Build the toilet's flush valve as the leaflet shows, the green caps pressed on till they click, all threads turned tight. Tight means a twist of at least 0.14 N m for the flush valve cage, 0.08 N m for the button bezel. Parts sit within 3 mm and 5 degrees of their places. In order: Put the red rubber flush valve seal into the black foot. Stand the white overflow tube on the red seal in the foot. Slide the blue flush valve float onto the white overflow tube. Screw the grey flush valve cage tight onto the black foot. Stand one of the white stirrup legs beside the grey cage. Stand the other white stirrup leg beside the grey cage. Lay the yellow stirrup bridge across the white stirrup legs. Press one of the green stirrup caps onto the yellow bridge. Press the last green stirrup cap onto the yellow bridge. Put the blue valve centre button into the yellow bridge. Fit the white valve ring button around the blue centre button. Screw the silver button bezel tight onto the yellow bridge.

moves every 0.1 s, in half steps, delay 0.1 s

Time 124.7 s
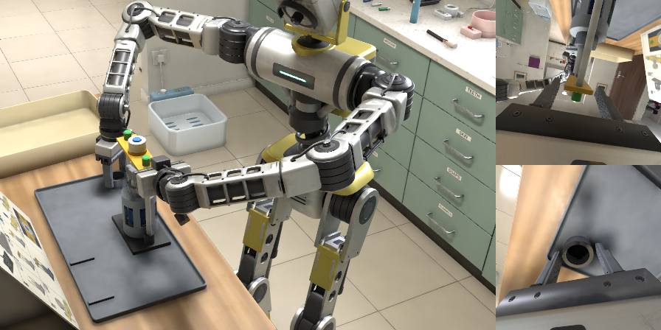C532 R428763642500600500464500407063e439674705 L456708579455526586411500454066e551677535

hold
R500498500499502498481
hold
R499500498500500500500
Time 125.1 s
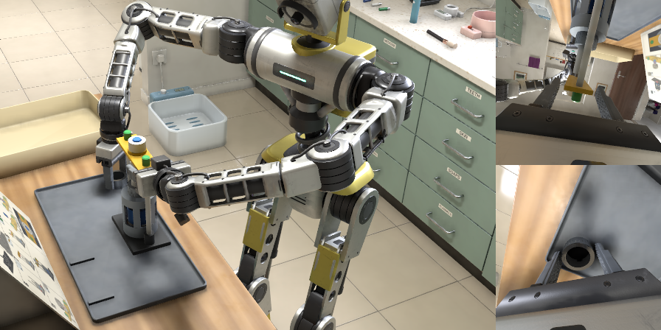C532 R428763642501600499463500407053e439674705 L456708579455526586411500454066e551677535

hold
hold
L500500500500500500475
hold
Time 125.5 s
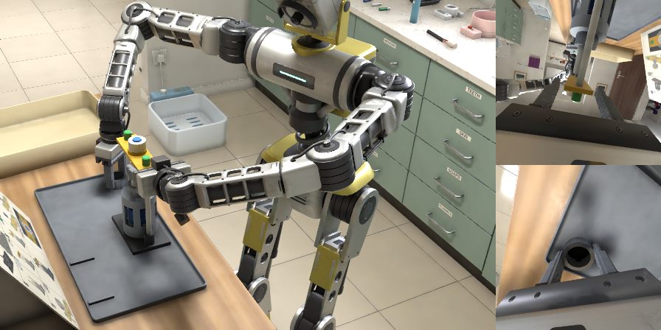C532 R428763642500600499463500407053e439674705 L456708579455526586411500454066e551677535

hold
hold
hold
L500500500500500500493
L500500500500500500504
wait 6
R500480500
R500456500500498500500
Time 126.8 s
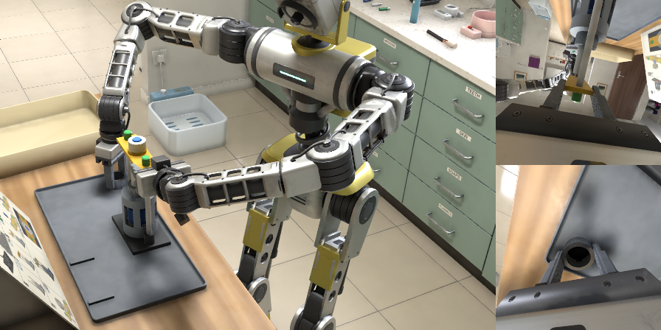C532 R428762642500600500463500407053e439674705 L456708579455526586411500454048e551677535

R502432499500494500500
R503414495500488500500
R510398490500480500500
R516390482500470500500
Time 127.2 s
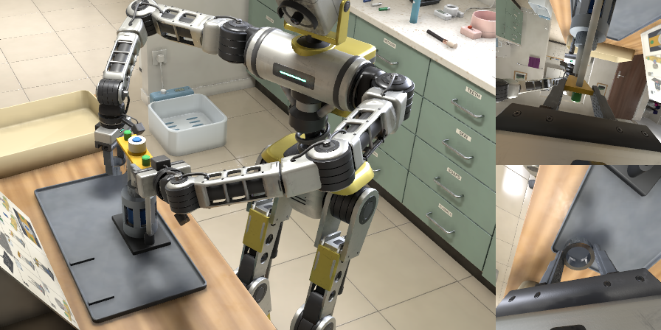C532 R428746641500600499469499405053e442672710 L456708579455526586411500454048e551677535

R522388473502458499500
R525390465502446499500
R528392458500436500500e479466461 Le499500498
R530396451500430500500
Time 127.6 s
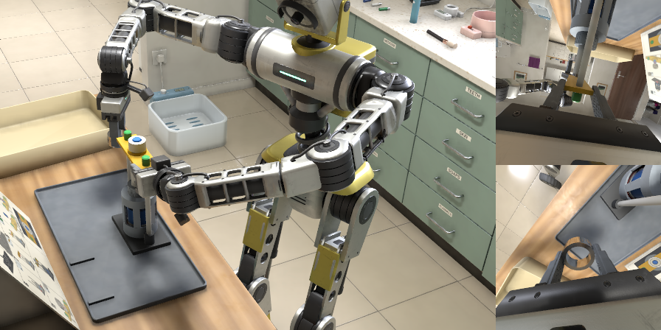C532 R433722635501600499504499400053e439668706 L456708579455526586411500454048e551677535

R532400444501428502500
R536408436502426499500
R536416426502426499500
R535426416500428500500e488440407
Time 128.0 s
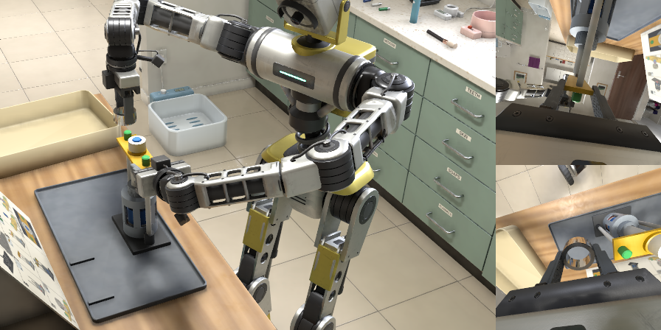C532 R440700622501600500556500417053e434657690 L456708579455526586411500454048e551677535

R535448406500432500500
R533470400500442500500
R528498406500458500500
R522516424497472500500
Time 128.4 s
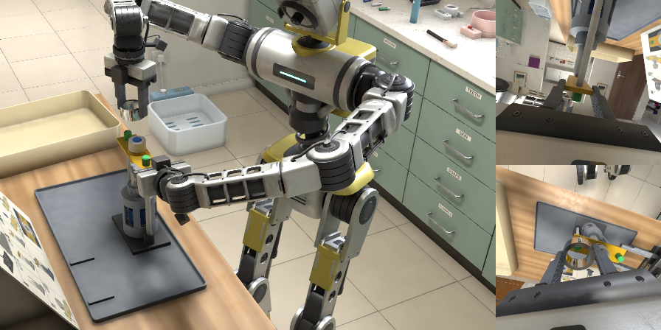C532 R448690601501600501588500453053e434648668 L456708579455526586411500454048e551677535

R512524450497484500500
R505524473498492501500
R501516489500496500500
R500506497
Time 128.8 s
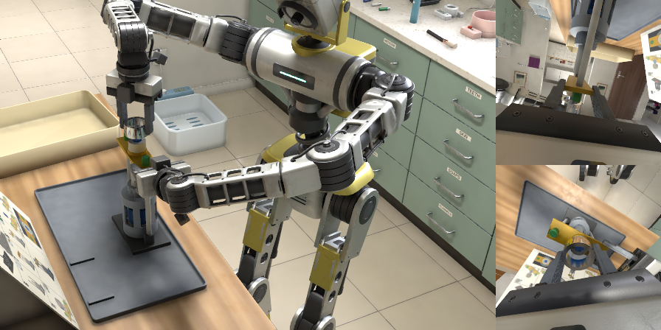C532 R450695591500600501593500463053e434649661 L456708579455526586411500454048e551677535

hold
hold
R498506501
R498512501
R500516500
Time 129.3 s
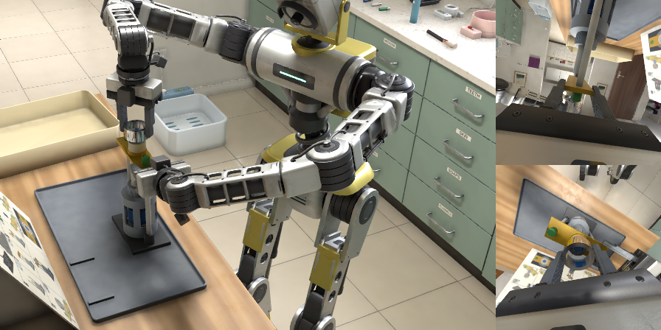C532 R450696591500600501593500463053e434650661 L456708579455526586411500454048e551677535

R500518500498500501500
R500518500
R500518500
R500520500
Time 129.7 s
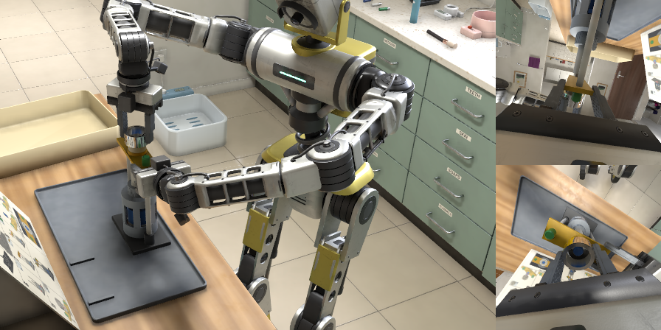C532 R450700591500600500593500463053e433652661 L456708579455526586411500454048e551677535

R500520500
R500518500e500500500
R500516500
R500510500
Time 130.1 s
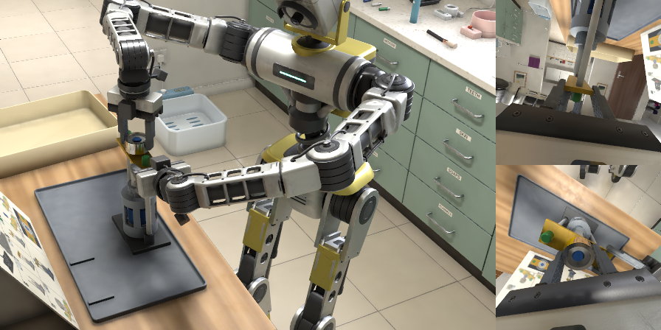C532 R450704591500600500593500463053e433652661 L456708579455526586411500454048e551677535

hold
hold
R500506500500544500500
R500506500500588500500
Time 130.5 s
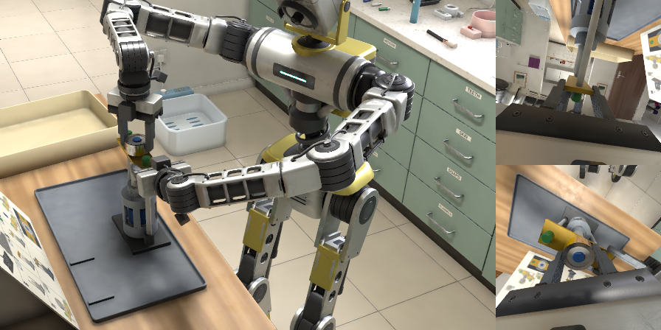C532 R450704591500600500588500452053e433652661 L456708579455526586411500454048e551677535

R500506500502602499500e503490500
R500506500502604499500
R500506500500604500500
R500506500500604500500
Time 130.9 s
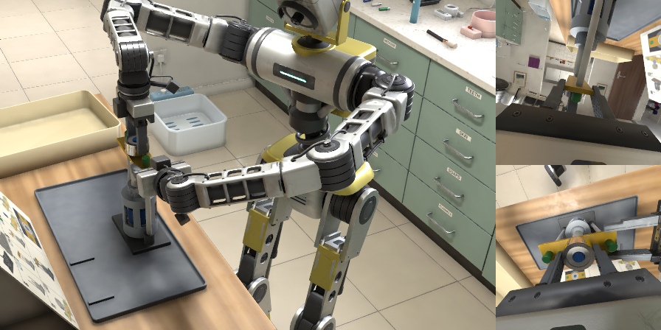C532 R450704591500600500529500404053e433651662 L456708579455526586411500454048e551677535

R500506500502606499500e504486499
R500506500502606499500
R500506500502604499500
R500506500502604499500
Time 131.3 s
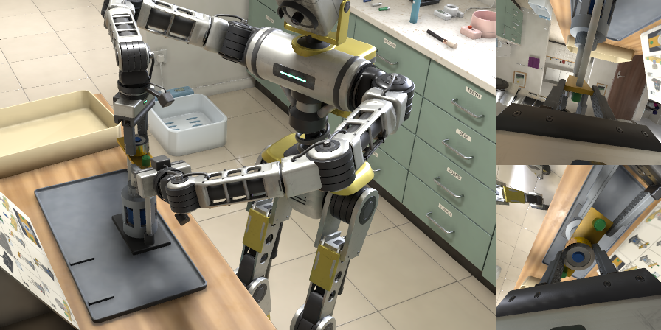C532 R450704591500600500453500412053e434648662 L456708579455526586411500454048e551677535

R500506500502606499500e504486499
R500506500502606499500
R501506502502604499500
R501506502500604500500
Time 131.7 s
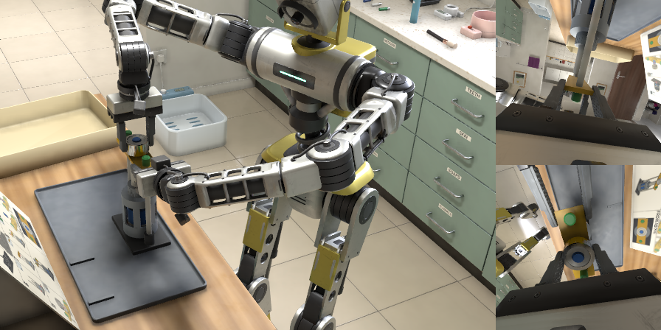C532 R450705591500600500404500471053e435645662 L456708579455526586411501454048e551677535

R500506500500606500500e506486501
R502506499500606497500
R502506499500604497500
R500506500499604498500e507484499
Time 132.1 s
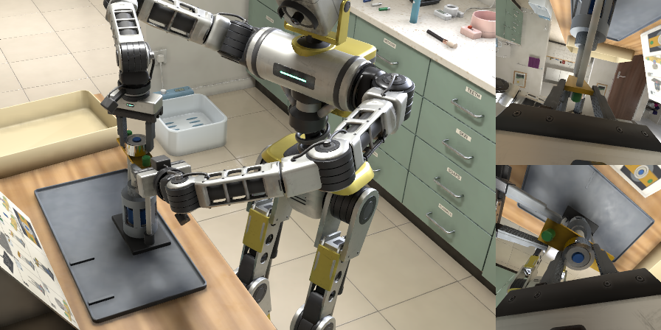C532 R450705591500600500412500547053e436642662 L456708579455526586411500454048e551677535

R500506500499606498500
R502506499499606498500
R502506499499604498500
R500506500499604498500e509482498
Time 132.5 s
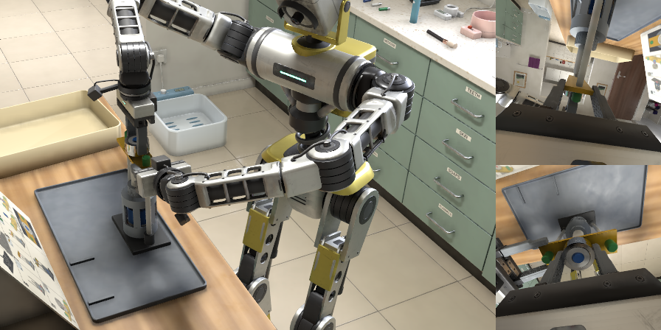C532 R450705591500600500471500596053e438639661 L456708579455526586411500454048e551677535

R500506500499606498500
R500506500499606498500
R502504499499604498500e502500499
R502504499499598498500
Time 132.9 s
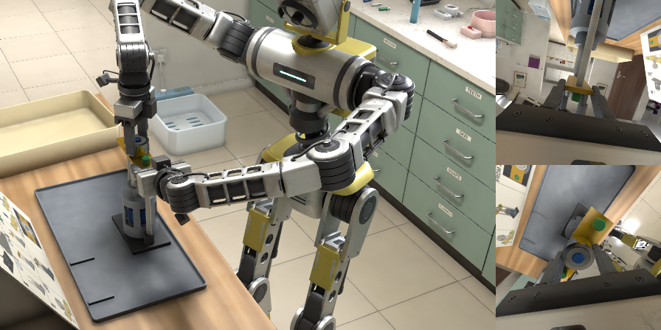C532 R450705591500600500547500588053e439636661 L456708579455526586411500454048e551677535

R500504500499562498500
hold
R500504500500504500500
hold
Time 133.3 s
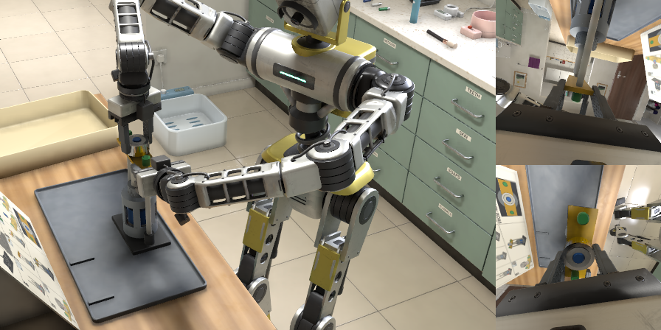C532 R450705591500600500569500572053e440635661 L456708579455526586411500454048e551677535

hold
R500500500
hold
hold
L500500500500500500500
R500500500500500500511
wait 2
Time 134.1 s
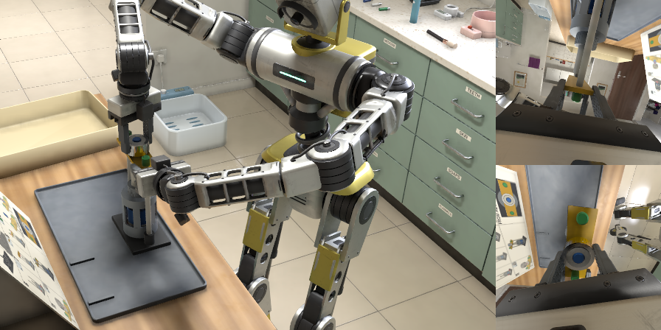C532 R450705592500600500569500572064e440635661 L456708579455526586411500454048e551677535

hold
R500500500500496500500
R500502500500464500500
R502504499500422500500
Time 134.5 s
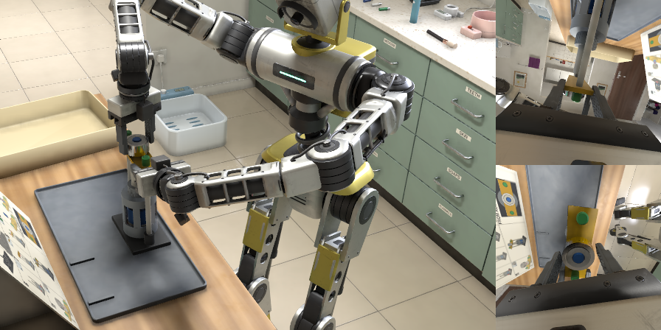C532 R450705591500600500566500575064e439636661 L456708579455526586411500454048e551677535

R502504499500400500500
R500502500500394500500
R500500500500394500500e492514503
R500500500500394500500
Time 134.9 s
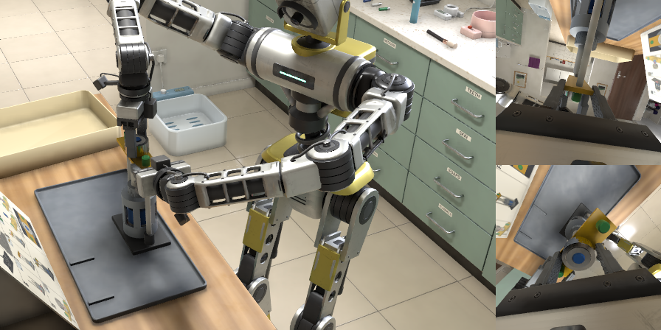C532 R450705591500600500497500600064e437640661 L456708579455526586411500454048e551677535

R500500500500394500500
R500500500500394500500
R500500500500394500500e496512501
R500500500500392500500
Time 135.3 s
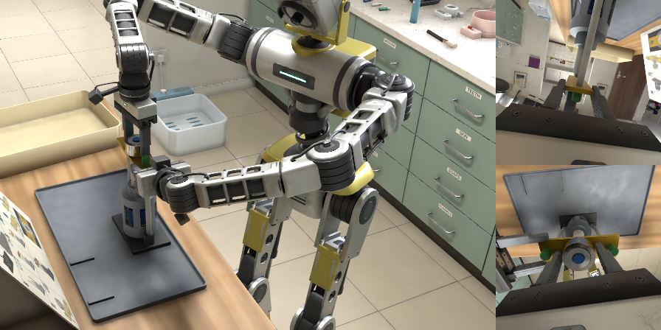C532 R450705591500600500426500568064e436644662 L456708579455526586411500454048e551677535

R500500500499392498500
R500502500500394500500e494512502
R500500500500394500500
R502500499500394500500
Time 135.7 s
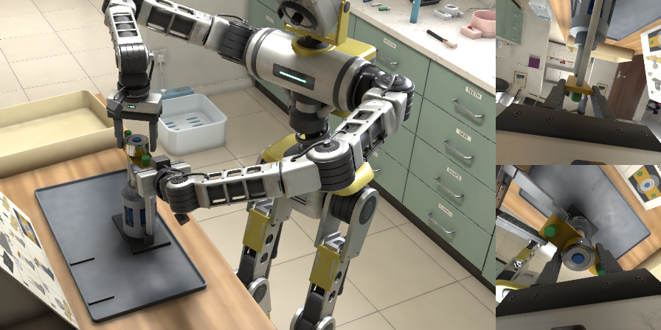C532 R450705591500600500400500493064e435647662 L456708579455526586411500454048e551677535

R500500500500394500500
R498500501500394500500e497508500
R500500500500394500500
R500500500500394500500
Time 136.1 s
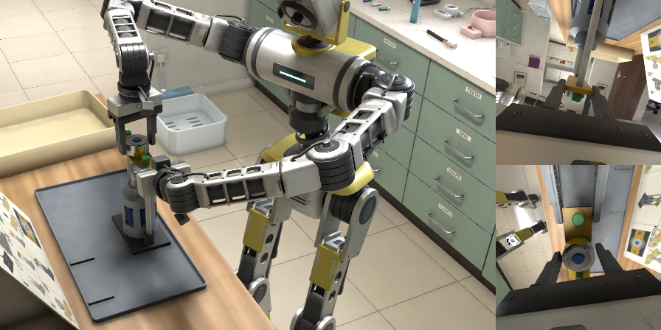C532 R450705591500600500436500424064e434649661 L456708579455526586411500454048e551677535

R500500500500394500500
R500500500500396500500e498506501
R500502500500430500500
R500500500500472500500
